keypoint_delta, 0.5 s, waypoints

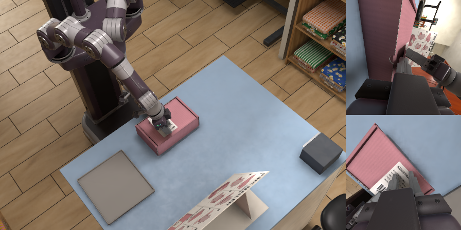R -128 1495 930, 26 96 3, 12 0 -99, 30. L -178 1495 998, 61 27 -74, 18 -96 -21, 0. Base. Camera 1584, -6 83 55, 100 7 0

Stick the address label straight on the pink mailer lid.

R500504500500500495499500504 L500492501502490496498512501 B500500500
